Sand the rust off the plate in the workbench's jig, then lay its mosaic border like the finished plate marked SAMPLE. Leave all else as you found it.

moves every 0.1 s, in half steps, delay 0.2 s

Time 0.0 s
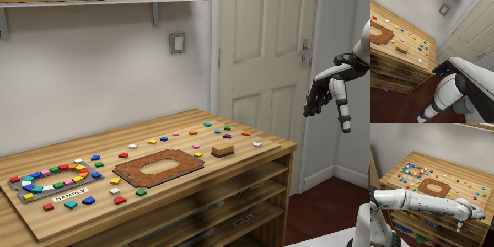C520 R606594523500600500463500593136t521485675i530648677m506649678r482650673l460647646e600497399

hold
B505500500
B516500500
R499500502 B532500500
B546500500
B554499500
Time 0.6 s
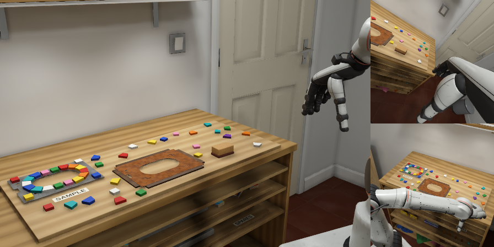C520 R604594527500600501464499593136t521484675i530648677m506649678r482650673l460647646e599497401

B556499499
B555500499
B546500500
B533500500
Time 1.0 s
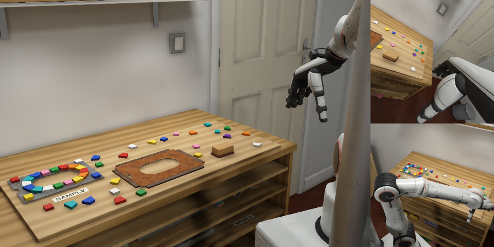C520 R596594549500600500464500593136t521484675i530648677m506649678r482650673l460647646e591497422

B518500500
hold
hold
hold
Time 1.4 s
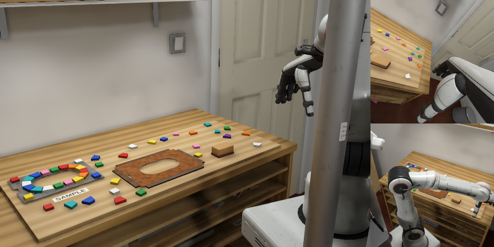C520 R591595561500600500464500593136t521484675i530648677m506649678r482650673l460647646e586497436

hold
hold
hold
hold
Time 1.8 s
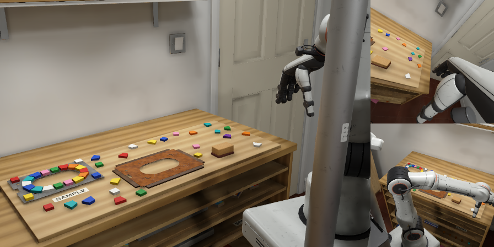C520 R592594560500600500464500593136t521484675i530648677m506649678r482650673l460647646e586497436

hold
Rr500498500
Ri502500500m501500500r500472500l501489505
Ri503500500m502500500r501427480l505450508
Ri503500500m503500500r503415438l510415480
Rr503446427l509426438
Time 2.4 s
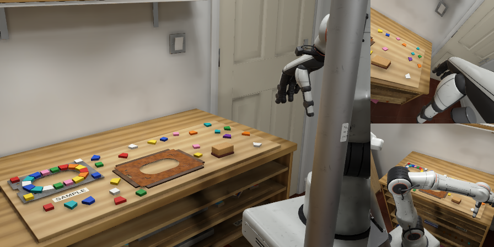C520 R591594561500600500464500593136t521485675i530648677m506649678r482640673l460644648e586497436

Rr502484453l506467436
Rl501496466
Rr501500497l500503491
Rt500502501i500494501m500497500r500501494l500501496
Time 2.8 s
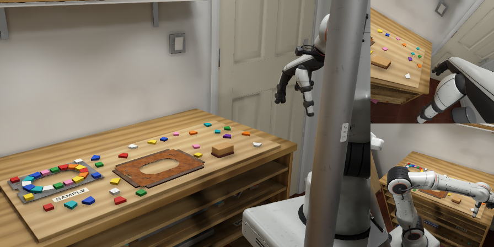C520 R591594561500600500464500593136t521484675i533648677m509649678r485556600l470554591e586497436

R494500499t500508501i500489501m500492500r500501495
R486500496t500513501i500486500m500488500l500500498
R473498496500498500500t500513501i500489500m500488500
R462498494500496500500i500489500m500488500
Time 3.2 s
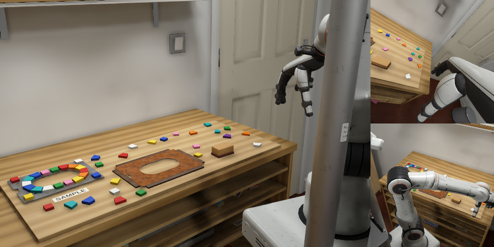C520 R591594560500600500464500593131t521489676i533639678m509643678r486557594l470556585e586497436

R445500491500494500500i500488500m500488500
R433500489500492500500i500488500m500488500
R428498488500492500500t500502498i501488500m500488500
R428498488500492500500t500508499i501488500m500488500
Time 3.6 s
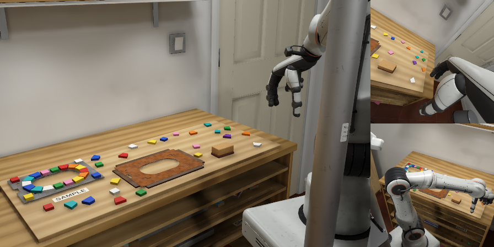C520 R581595559501600500461500592102t522501678i533622678m509627678r486557594l470556585e586497434

R427500490501492503500t500511500i500489500m500488500
R427500490501492503500t500512500i500495500m500489500
R428500488501492503500t500512500i500497500m500495500
R428502488499492502500t500512500m500497500
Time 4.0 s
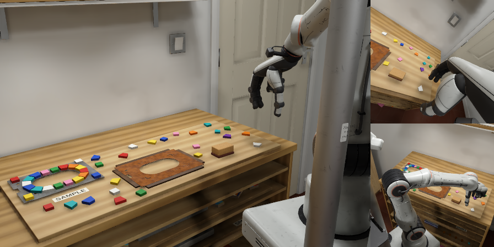C520 R565595557501600500455500589078t522510677i534608678m509611678r486557594l470556585e588498432

R428506488499492502500t500511500
R430512489501492503500t500506499i499496499m500495499r500500499l500500499
R433520489501492503500t500501500i499500500m500499500r500500499l501500500
R434528490501492503500t500502500i500499500m500499500
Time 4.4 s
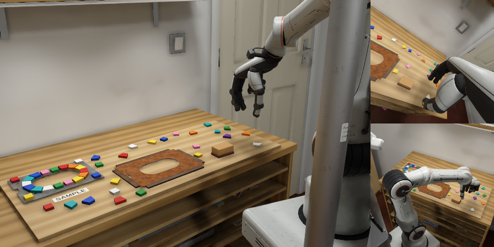C520 R549595555501600500450501587060t522524677i534606678m509606678r486557594l470556585e590498433

R441538491501492503500t500510499i500496500m500497499r500501497l501500498
R448548490499492502500t500502500i501501500m500502500r500500501l500499500
R460558493499494502500r500500501l500500501
R473562496501496503500i500503500
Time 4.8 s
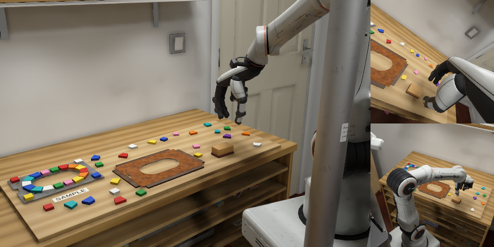C520 R535603553501600500445501583051t522531676i533603678m509603677r486557592l470556583e590497438

R486556496
R497540498
R500524500
R501514498
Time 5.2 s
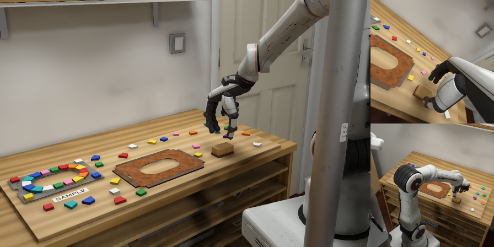C520 R530614552501600500442501582057t522527676i534606678m509606678r486557594l470555585e587497446

R503506499
hold
hold
R500498500
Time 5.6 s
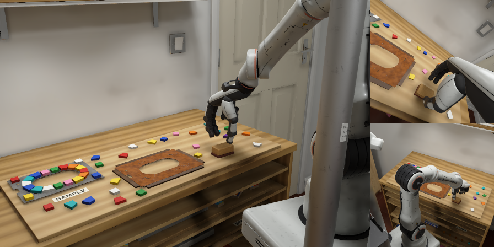C520 R529618552500600500443500582057t522527676i533606678m509606678r486557594l470555585e586497448

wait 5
R503498499
hold
hold
hold
R502508497
R504516498
R504528498
R503532499503502499500
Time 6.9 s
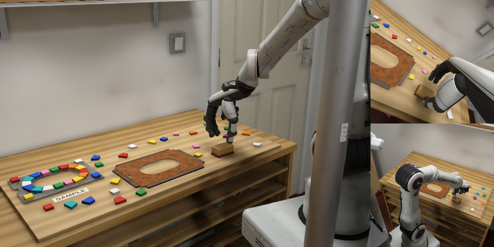C520 R530618552500600500442500582057t522527676i533606678m509607678r486557594l470555585e586497448

R504534498
R501530498
R501522498
R501512498
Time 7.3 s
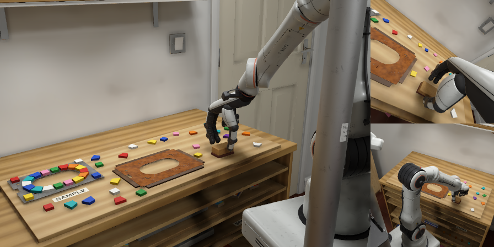C520 R530625551500600501443500582057t522527676i533606678m509607678r486557594l470555585e584497451

hold
hold
hold
Rt500503500i500498500m500498500
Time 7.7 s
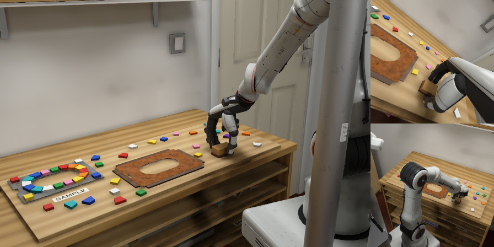C520 R530628551500600501443499582057t522527676i533606678m509607678r486557594l470555585e583498454

Rt500509500i500492500m500492500
Rt500512500i500489500m500489500
Rt500511500i500489500m500488500
Rt500509500i500490500m500489500
Rt500505498i500499499m500499499r500500499l500500499
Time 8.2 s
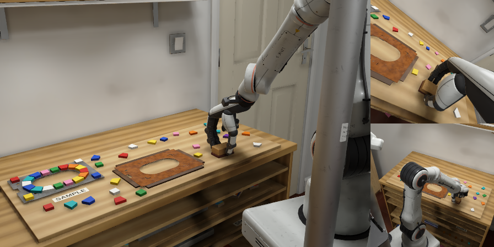C520 R530628551500600501443499582042t522535676i534598678m509599678r486557594l470555585e583498454

Rt501518494i499494497m500495496r500500496l500500496
Rt503530490i498489496m500489494l501500496
Ri498486496m499487495r500500496l501501496
Rt503528492i498484496m499485495r500500496l501501496
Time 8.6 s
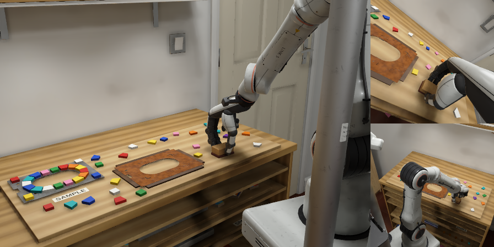C520 R530628551500600501443499582035t522539676i534595678m509596678r486557592l470556583e583498454

Rr500500496
Rt503528491r500501496l501501497
Rr500501496l500501497
hold
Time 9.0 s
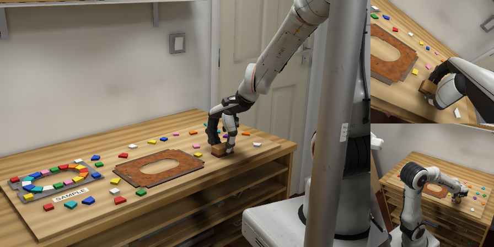C520 R530628551500600501443499582034t522540676i534595678m508595677r486557587l470557578e583498454

R500490500r499501496l500501497
R500482500
R498476496500506500500
R493472492497512501500r500502499l500501499
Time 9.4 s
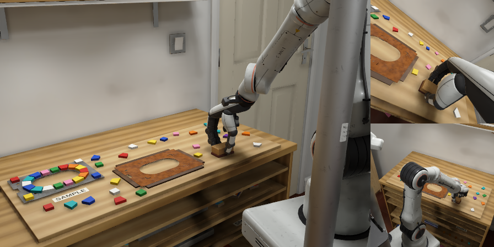C520 R530628551500600501443499582034t522540676i534595678m509595677r486558582l470558575e584497453

R492474491498516499500
R492484493500516500500
R491494492500516500500r499502499
R491498492500516500500
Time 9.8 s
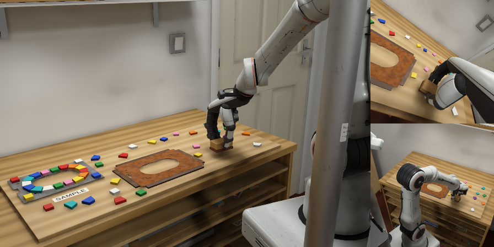C520 R529622550500600500450500586034t522540676i534595678m509595677r486560580l469559573e585497449

R489496491500516500500
R492496491500516500500
R492496491500518500500
R490498489500520500500
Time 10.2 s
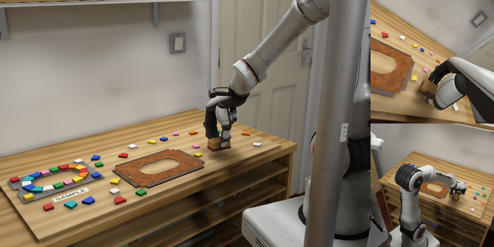C520 R526622549500600500460500592034t522540676i534595678m509595677r485561580l469559573e586497447

R486498487500526500500
R485498486500532500500
R480498486500536500500
R478500482500542500500
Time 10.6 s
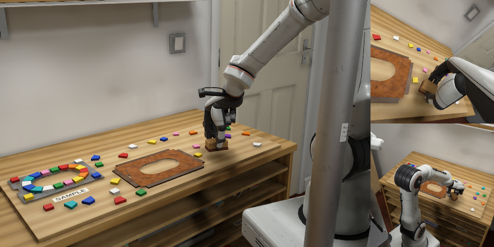C520 R524621547500600500472500596034t522540676i534595678m509595677r485561580l469559573e586497447

R473500479501552498500
R470500476501556498500
R468500475498556499500
R470500476498556499500
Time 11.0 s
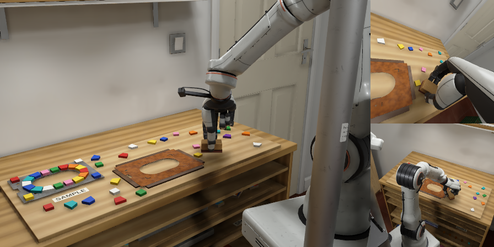C520 R519621543500600501508499600034t522540676i534595678m509595677r485561580l469559573e582497450

R470502476498558499500
R469506473497558501500
R468510472497556501500
R475514476497546501500
